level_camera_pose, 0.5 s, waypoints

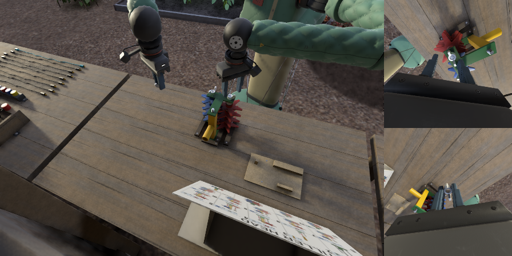R -141 459 562, 0 100 0, -59 0 81, 19. L 117 503 560, 1 100 0, -93 1 -37, 47. Camera 698, -5 79 61, 100 6 0
R465615390500600500441500581019 L529626390501600500407501463047

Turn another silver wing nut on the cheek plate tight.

R465615391500600500441500581000 L527627389500600500407500463047
